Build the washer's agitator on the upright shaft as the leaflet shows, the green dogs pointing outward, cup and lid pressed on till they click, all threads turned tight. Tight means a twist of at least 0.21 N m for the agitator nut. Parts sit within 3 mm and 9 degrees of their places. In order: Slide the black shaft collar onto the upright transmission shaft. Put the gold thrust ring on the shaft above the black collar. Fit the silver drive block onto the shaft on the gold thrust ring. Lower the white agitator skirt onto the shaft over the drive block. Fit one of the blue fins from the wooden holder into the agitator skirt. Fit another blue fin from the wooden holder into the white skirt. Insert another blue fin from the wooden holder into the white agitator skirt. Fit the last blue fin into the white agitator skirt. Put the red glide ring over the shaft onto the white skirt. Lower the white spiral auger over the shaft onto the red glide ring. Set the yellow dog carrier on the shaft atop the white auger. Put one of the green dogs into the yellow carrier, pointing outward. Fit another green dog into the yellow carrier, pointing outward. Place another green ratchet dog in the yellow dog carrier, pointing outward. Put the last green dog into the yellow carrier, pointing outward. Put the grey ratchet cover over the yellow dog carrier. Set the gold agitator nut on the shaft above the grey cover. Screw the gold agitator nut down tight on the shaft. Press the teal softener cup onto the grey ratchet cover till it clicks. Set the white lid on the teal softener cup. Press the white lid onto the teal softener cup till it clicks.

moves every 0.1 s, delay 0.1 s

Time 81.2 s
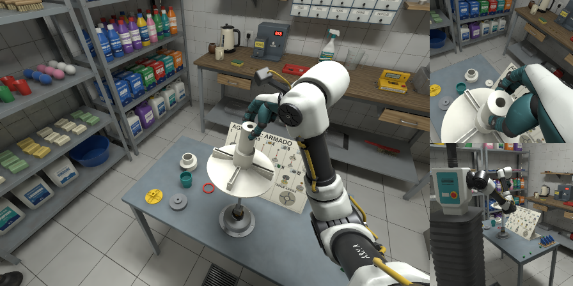C542 R524582357462593498494500600034t514520624i524570625m506570625r490543556l478542551e567606298 E482542

hold
hold
R497497498
hold
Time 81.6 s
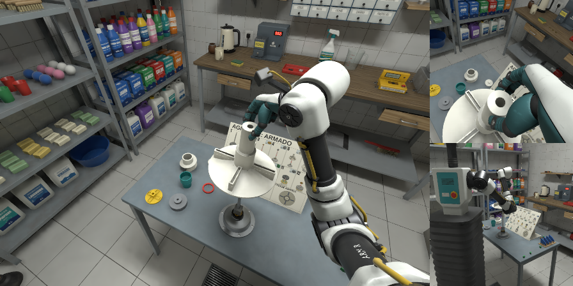C541 R524582356462593498494500600034t514520624i524570625m506570625r490543556l478542551e567606298 E482542

hold
R499497498
hold
hold
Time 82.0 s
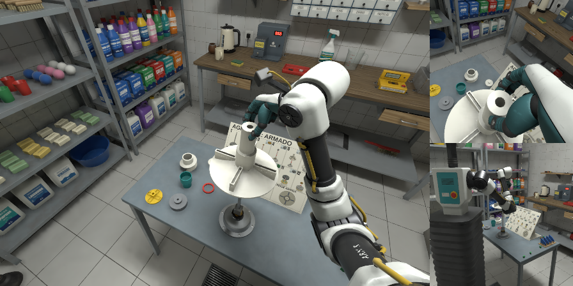C541 R524582356462593498494500600034t514520624i524570625m506570625r490543556l478542551e566606298 E482542

R497503498500500498500
R497510498500499497500
R497518499
R498522499
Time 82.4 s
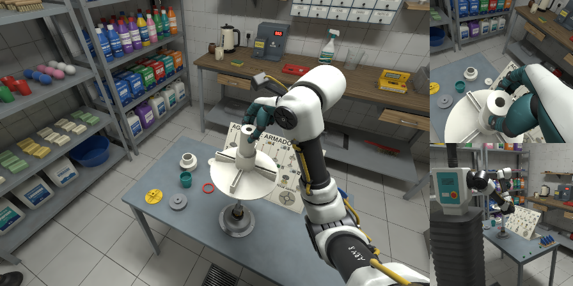C542 R523585356464593497494500600034t514520624i524570625m506570625r490543556l478542551e564608297 E482542

R499519499
R499513498
R499507499
R498505499t502526493i499488497
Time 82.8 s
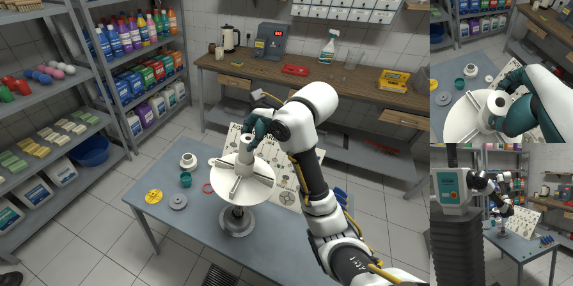C541 R524592356464593497494500600034t514520624i524570625m506570625r490543556l478542551e564612292 E482542

R498502499
hold
hold
hold
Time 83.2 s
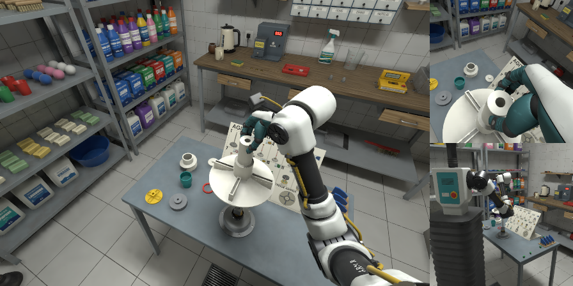C541 R523594356464593497493500600034t514521624i524570625m506570625r490543556l478542551e564613290 E482542

hold
R499505498500501500500
R498513498499502500500
R498520498
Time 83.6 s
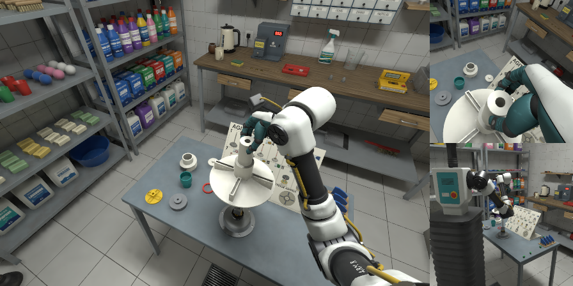C541 R524596356464593498494500600034t514521624i524570625m506570625r490543556l478542551e564614290 E482542

R498520499
R499517499
R499512499
R499507499
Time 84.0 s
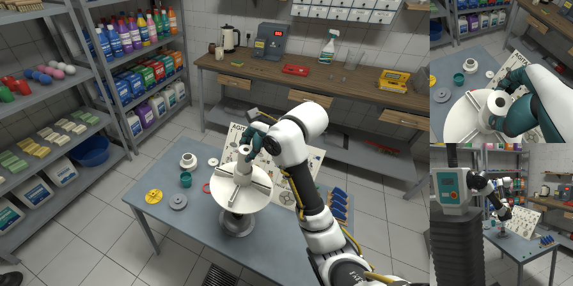C541 R523604356464593497495501600034t514521624i524570625m506570625r490543556l478542551e564618284 E482542

R499504499
hold
hold
hold
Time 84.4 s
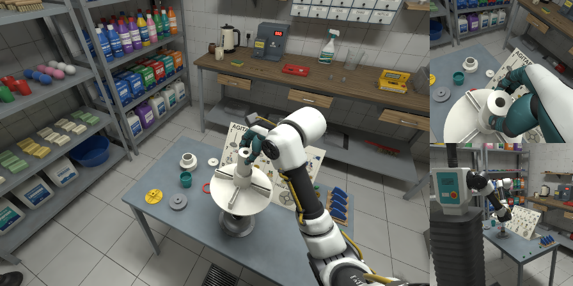C541 R523606356464593497495501600034t514521624i524570625m506570625r490543556l478542551e564619282 E482542

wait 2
R498506498501500499500
R498515498
R498525498
R499529499
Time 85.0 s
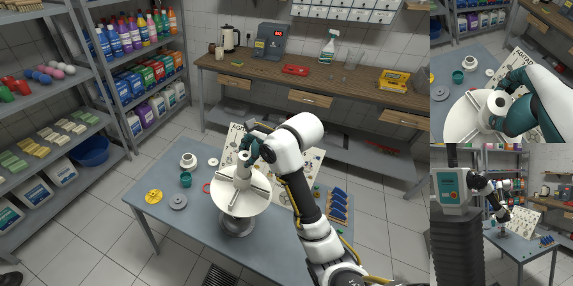C541 R523610356465594498495501600034t514521624i524570625m506570625r490543556l478542551e563620280 E482542

R499533499t504526493i497488497
R500533499
R499533499500500500500
R499533499
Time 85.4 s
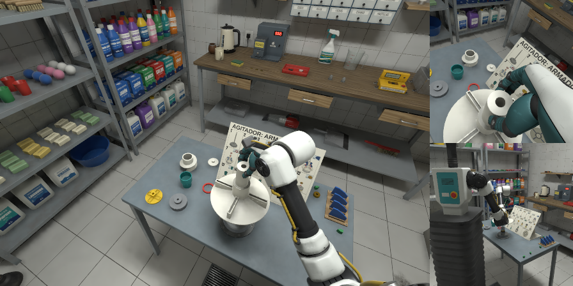C541 R523621356465594498495501600035t514521624i523570625m506570625r490543556l478542551e562624271 E482542

R499530499
R499527498
R499522499
R499517499
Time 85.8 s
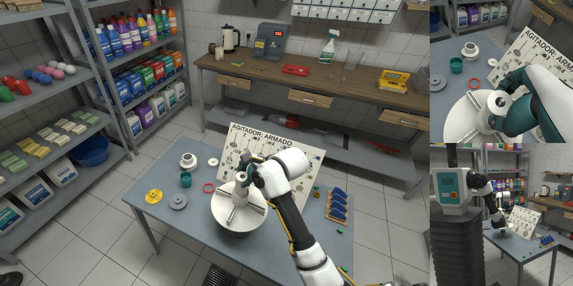C541 R523635356465594497495501600035t515521624i523570625m505570625r490543556l478542551e561627264 E482542

R499509499
R499502499
hold
Rt502526492i499487497m501488496
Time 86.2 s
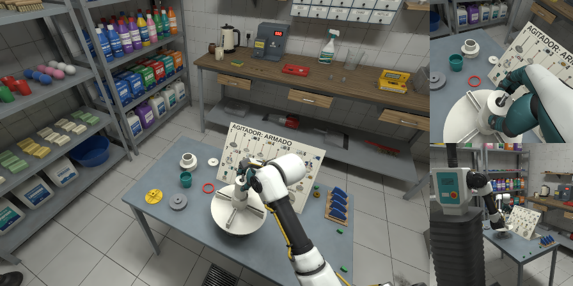C541 R523640356465594497495501600035t515521624i523570625m505570625r490543556l478542551e560628262 E482542

hold
hold
hold
hold
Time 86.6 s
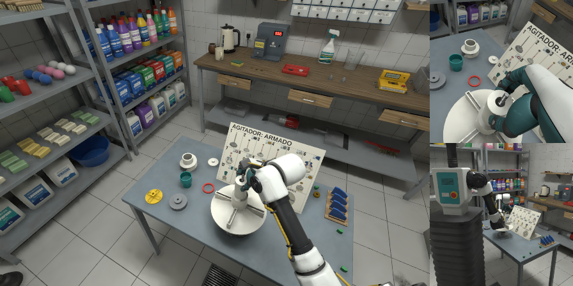C541 R523640356465594497495501600034t514521624i524570625m507570625r490543556l478542551e560628262 E482542

R500497499
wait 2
R499497500
hold
R499498500
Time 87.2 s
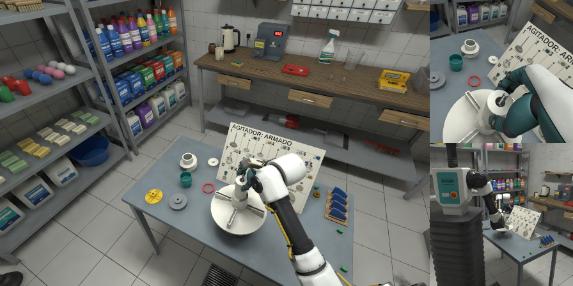C541 R524639356465594498495501600034t514521624i524570625m507570625r490543556l478542551e560628262 E482542

R500500500
R500502500
R500502500
R500501500501498500500
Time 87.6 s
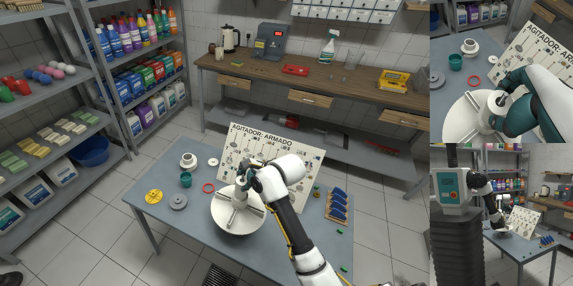C541 R524641357465594497495501600034t514521624i524570625m507570625r490543556l478542551e560627262 E482542

R499499499502496499500
R499498499502495499500
R499498499501495500500
R500498499501500502500
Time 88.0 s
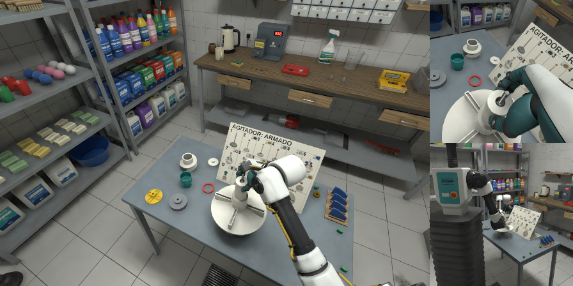C541 R524641357466594497490499600034t514521624i524570625m507570625r490543556l478542551e561627262 E482542

R500498499499507503500
R499498499498511502500
R498497499497509500500
R498497499498502498500
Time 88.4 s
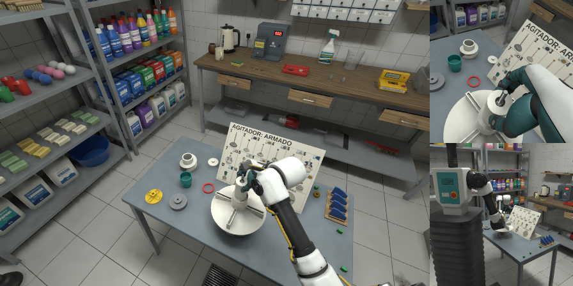C541 R524642357463593499497500600034t514521624i524571625m507570625r490543556l478542551e561628261 E482542

R499498500499493497500
R499498500501489497500
R500498500502491498500
R499498499502497500500
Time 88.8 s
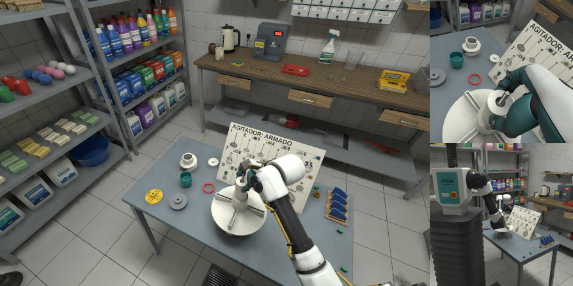C541 R524642357467594496491501600034t514521624i524570625m507570625r490543556l478542551e560627262 E482542

R499499499501503501500
R499499499500506502500t504526493
hold
hold
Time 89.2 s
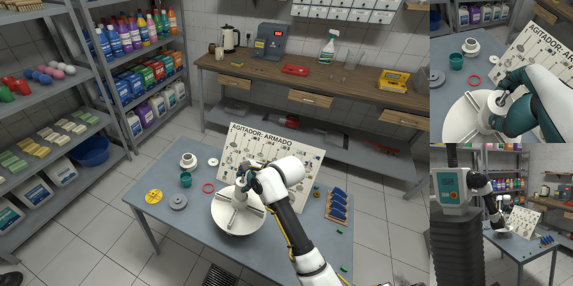C541 R524642357465594498493500600034t514521624i524570625m507570625r490543556l478542551e560628261 E482542

hold
R500503499
R500509498501499500500
R499514498
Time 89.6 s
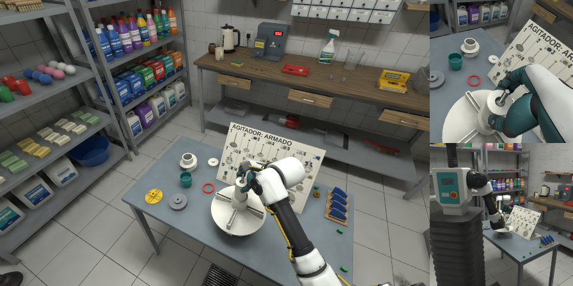C541 R524643357465594498495500600034t515521624i524570625m507570625r490543556l478542551e560628261 E482542

R499513499
R499507500
hold
hold
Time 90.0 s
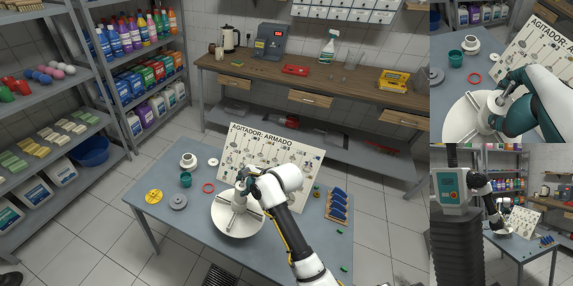C541 R524648357465594498494499600034t515521624i524570625m507570625r490543556l478542551e560628259 E482542

R499500499t501520496i498490498m499490497
Rt500507499i499497499m500497499
Rt500499500i500501500m500501500
Rt500497500i500503500m501503500
Rt500495500i500505500m500505500
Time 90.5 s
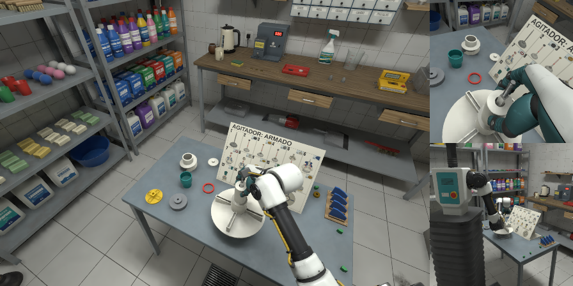C541 R524648357465594499494499600038t515519624i524572625m506571625r490543556l478542551e560628259 E482542

Rt500491500i500511500m500511500r500500503l500499504
Rt500494500i500508500m500509500r500499504l500499503
Rt500497500i500504500m500505500r500498507l501498505
Rr500499504l500500503
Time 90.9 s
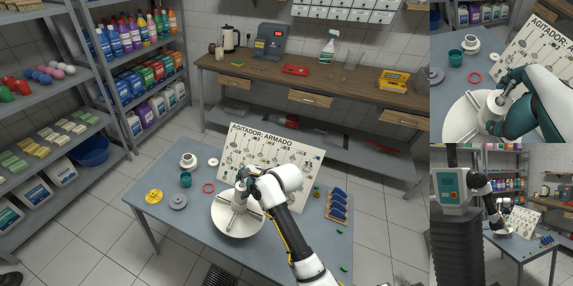C541 R524648357465594498494499600054t515512624i524581625m507581626r490542559l478541553e560628258 E482542

Rt500501500r500501503l500500503
Rr500500502l500500503
Rr500500502l500500502
Rl501500501
Rr500499501l501500501
R500497500r500499501
R505488500r500499501l500499501
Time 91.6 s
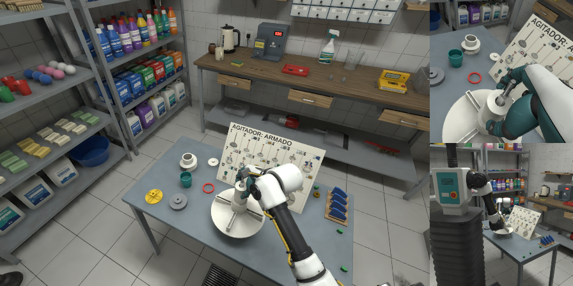C541 R524648357465594498494499600054t515512624i524581625m507582626r490541565l479540559e560628258 E482542

R511478500
R515472501
R516473501
R510482500
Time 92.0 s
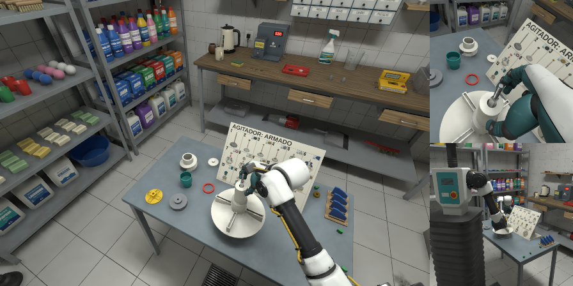C541 R528642357465594499494499600054t515512624i524581625m507582626r490540566l478539560e567626261 E482542

R504491499
hold
R498498500
hold
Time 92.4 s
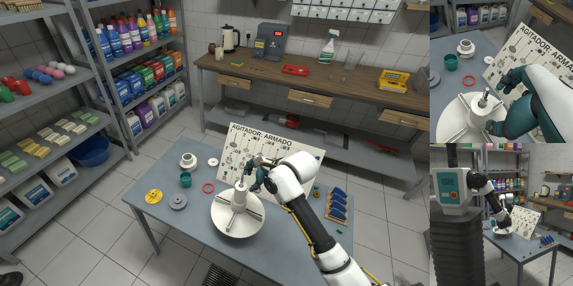C541 R530638357465594498494499600054t515512624i524581625m507582626r490540566l478539560e573623262 E482542

hold
hold
R499500500
hold
hold
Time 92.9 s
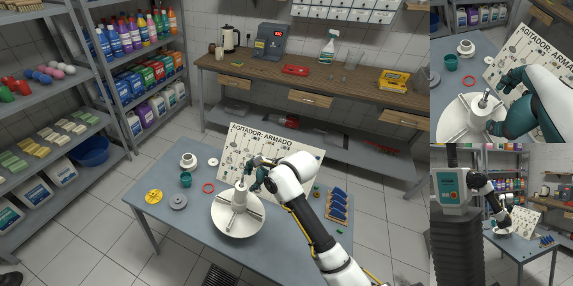C541 R530638357465594498494499600054t515512624i524581625m507582626r490540566l478539560e573623262 E482542

hold
R515506501499502497500t500506500i500494500m500494500
R533514501497505493500t500512500i500488500m500488500
R548521501496507490500t500512500i500488500m500488500
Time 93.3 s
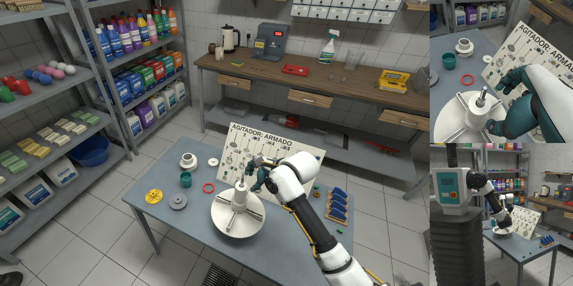C541 R534640357467594498495500600048t515515624i524578626m507579626r490540566l478539560e574622262 E482542

R552523502496508490500t500511500i500487500m500487500
R553524502496509490500t500510500i500494500m500494500
R554524501497509490500t500503500i500494500m500494500
R554523500497508490500t500504500
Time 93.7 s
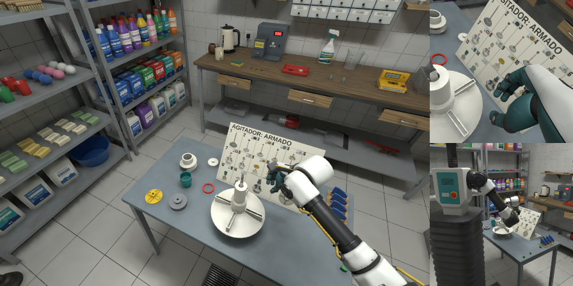C541 R554649358479598496506506600021t515529625i524565626m507565626r490540566l478539560e587615260 E482542

R555522500497508490500t500503499i499497499m500497499
R555522501497508491500t501513496i499493498m499493497r500501498l501500498
R555523500498508492500t500501500i499500500m500499500r500500501l501500500
R555522499498508493500i500502501m500501501r500500501
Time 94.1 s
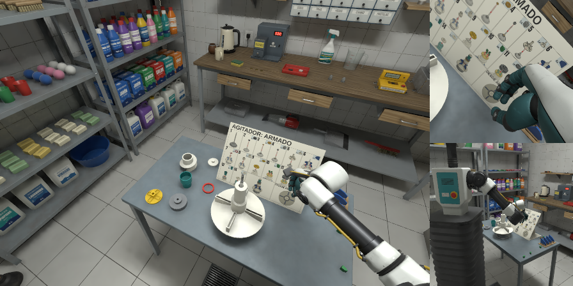C541 R575658358490599493518509598007t516537622i523559624m506559624r490540565l479539559e596608259 E482542

R556522498499508493500l500500501
R555521498499508494500i501501500
R556522497500508494500
R556520497501508495500
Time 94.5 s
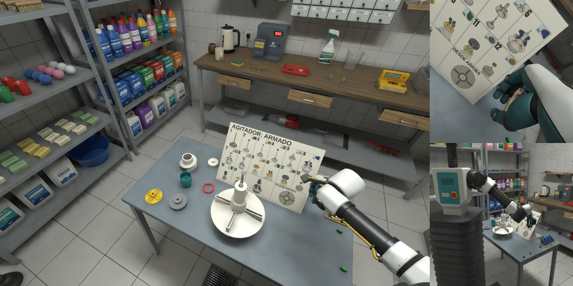C541 R597667357497600492529509595014t515532624i524562625m506561625r490540566l479539560e601603258 E482542

R555521496502508495500
R555521496502508495500
R555522495503508496500
R550522494503508497500
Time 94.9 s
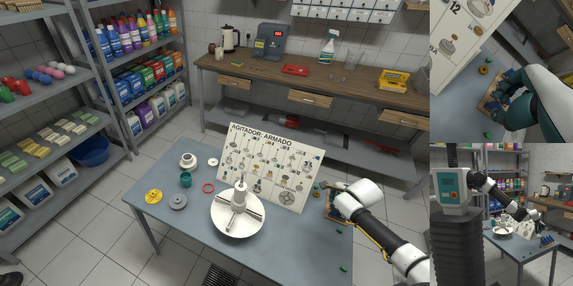C541 R619676356502600494539505592014t515532624i524562625m506561625r490540566l479539560e602601258 E482542

R542521494504507497500
R526514496
hold
hold
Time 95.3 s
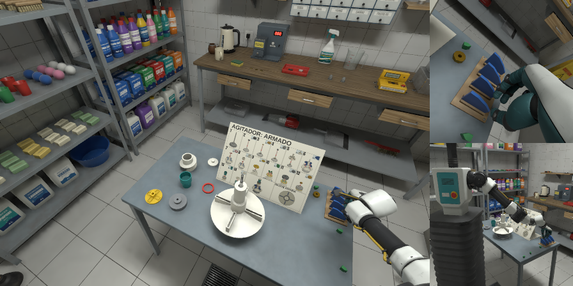C541 R634683354504600497546500589014t515532624i524562625m506561625r490540566l479539560e599604261 E482542

hold
hold
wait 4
R496508502500501500500
R494519504
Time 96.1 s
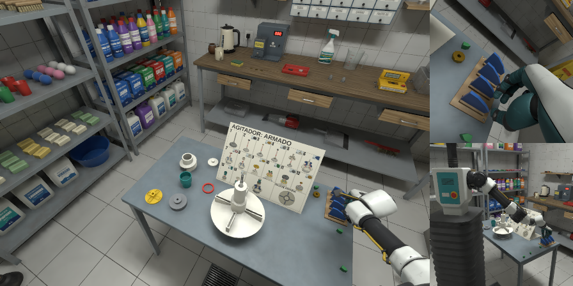C541 R634683354505600497546500589014t515532624i524562625m506561625r490540566l479539560e599604261 E482542

R493525505
R494522504
R495517502
R496513501
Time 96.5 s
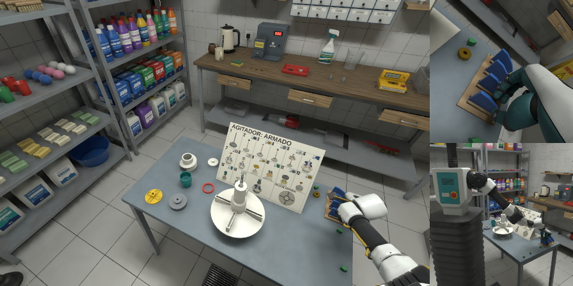C541 R632691355504600497546500589014t515532624i524562625m506561625r490540566l479539560e591610266 E482542

R498506500
hold
hold
hold
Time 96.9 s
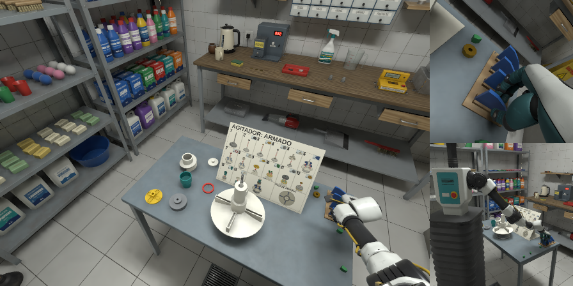C541 R631695356504600497546500589014t515532624i524562625m506561625r490540566l479539560e587612269 E482542

hold
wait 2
R499497498
hold
hold
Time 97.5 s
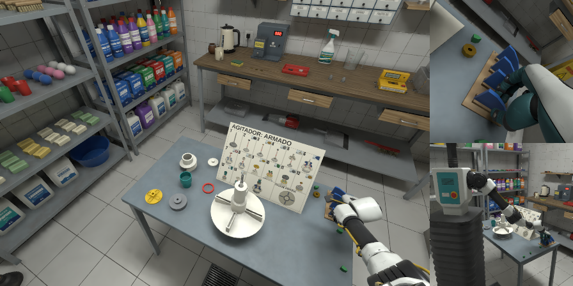C541 R631695356504600497546500589014t515532624i524562625m506561625r490540566l479539560e588612269 E482542

hold
Rt500505500i500495500m500495500
hold
Rt500505500i500495500m500495500
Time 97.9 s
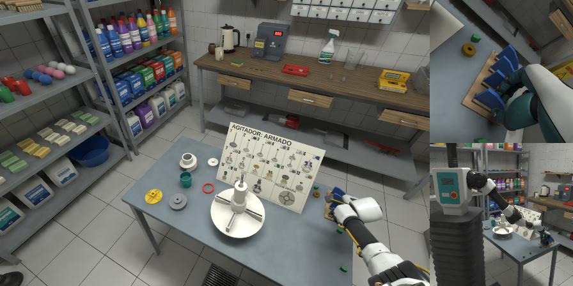C541 R632695356504600497546500589010t515534624i524559625m506559626r490540566l479539560e588612269 E482542

Rt500504500i500495500m500494500
Rt500504500i500495500
Rt500501499i499499499m500499499
Rt502518493i498493497m499493495r500500498l500500499
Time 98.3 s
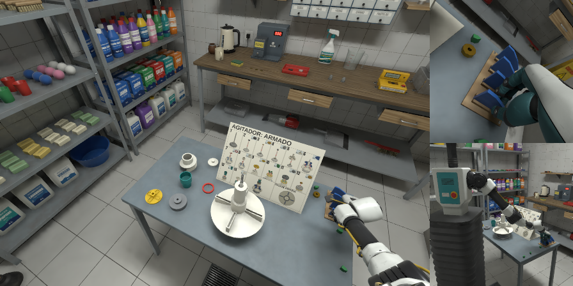C541 R632695356504600497546500589003t515536625i524555626m507554626r490540566l479539560e588612269 E482542

Rt504533483i496486493m498486491r500500497l500500497
Rt506541476i495480490m498480488r500500497l501500497
Rr500500497
Rr500500497l501501497
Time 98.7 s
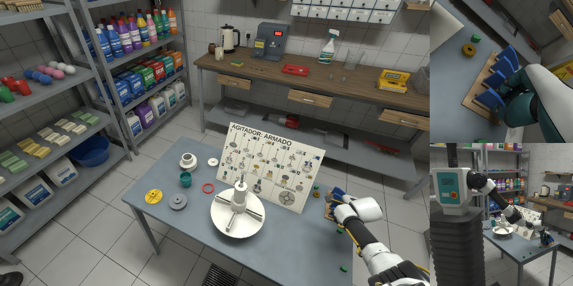C541 R631695356504600497546500589000t515540624i525554625m504554625r490540563l479539557e588612269 E482542

Rr500500497
Rr500500497l500500498
Rr500501497l500500498
R499492499
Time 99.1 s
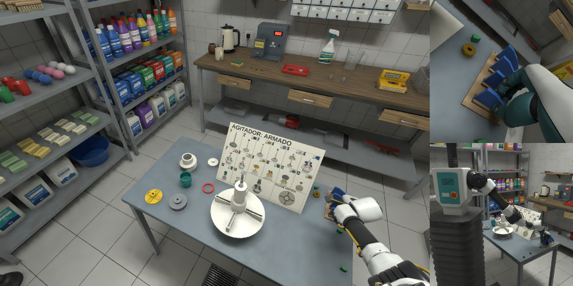C541 R631695356504600497546500589000t516540624i526554625m507554625r490540560l479540554e588612269 E482542

R499481499
R495470499499497500500i493480490r499501498l500501498
R486464499496490500500
R475464500493482500500
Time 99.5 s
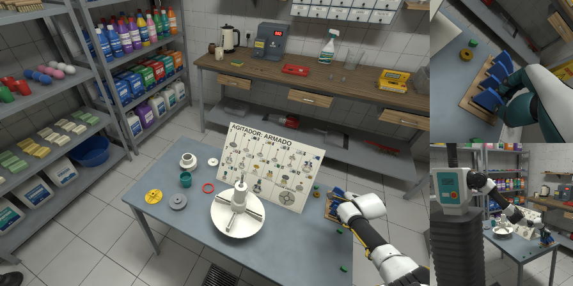C541 R631688355505600497545501590000t516540623i524554625m507554625r490541557l479540552e592609265 E482542

R466468501490474501500t504538477i495478489r500502499l500501499
R461475502489470501500
R460478503489468502500
R460480503490467503500
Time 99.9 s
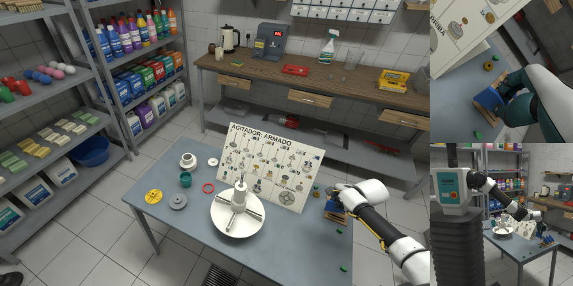C541 R619678356507599487513512598000t516540623i525555625m506554625r490543556l478542551e600602262 E482542

R461479502491467504500
R461480500491467504500
R462480499492467505500
R463480497493467506500
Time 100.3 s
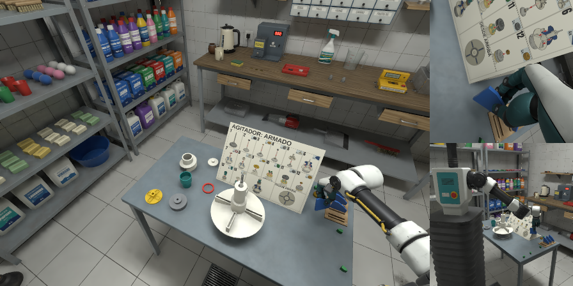C541 R605671356511597478471524593000t516540623i525555625m507554625r490543556l478542551e602599266 E482542

R464479496494467507500
R465478494495467508500
R465478492496467510500
R467479490498469510500
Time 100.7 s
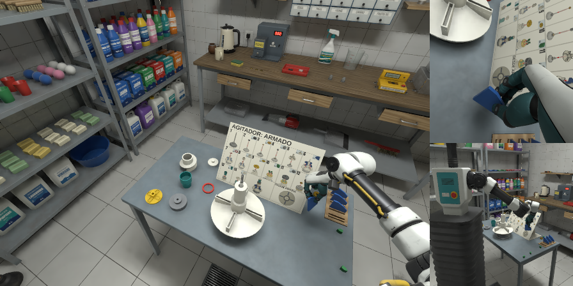C541 R591663354512596476433526570000t516540623i525555625m507554625r490543556l478542551e601598271 E482542

R470481490499471510500
R478485492500478508500
R487491496500488505500
R496496498500496502500
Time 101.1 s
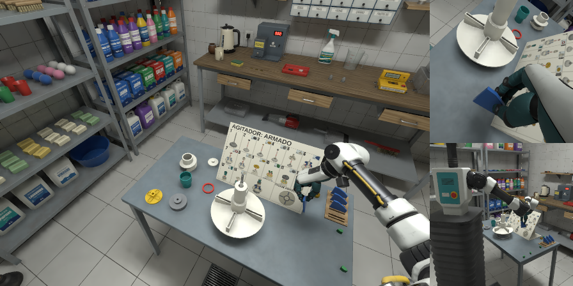C541 R581657351509597479411517542000t515540623i525554625m507554625r490543556l478542551e600597275 E482542

hold
R500499499
Rt510537479i494481490m497478486
hold
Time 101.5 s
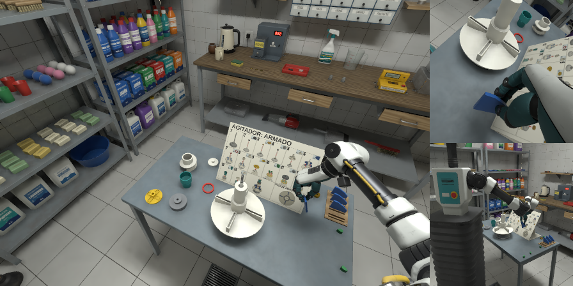C541 R581657351508597479410516541000t511541623i524552624m507556626r490543556l478542551e599597275 E482542

hold
R498500500t511537478i494482490m497477485
hold
hold
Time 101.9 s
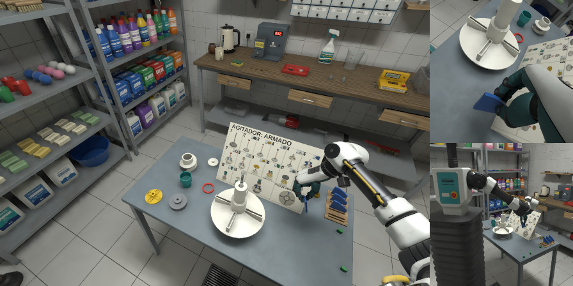C541 R581658351508597479410516541000t511541623i524552624m507556626r490543556l478542551e599597275 E482542

R500498499t512537478
hold
B501500501
B503498508
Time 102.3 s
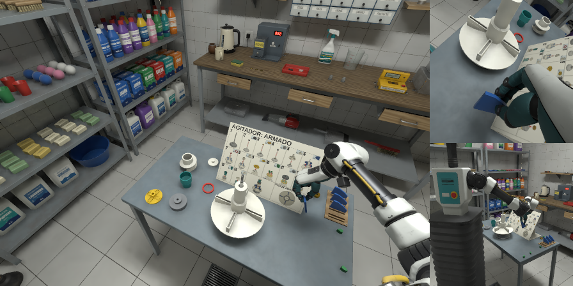C541 R581658351508597479410516541000t511540623i524553625m506556626r490543556l478542551e599597275 E482542

Rt513537478m498476485 B507494523
B512490540
R499500502499500500500 B518487554
B522484565
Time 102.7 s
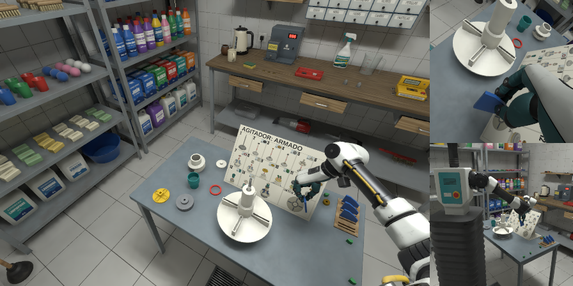C541 R581657352508597479410516541000t512540623i524553625m507556626r490543556l478542551e600597274 E482542

Rt514537478m498476484 B524483571
B524483573
B523484570
Ri495480489 B521485565
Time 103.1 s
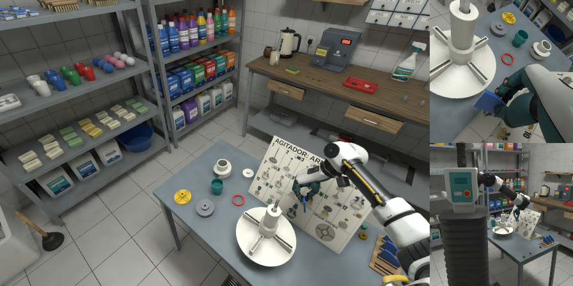C542 R580658351508597478410516541000t513540623i524553625m506555626r490543556l478542551e599598271 E482542

B517488554
B513491540
R502500499 B510495526
hold
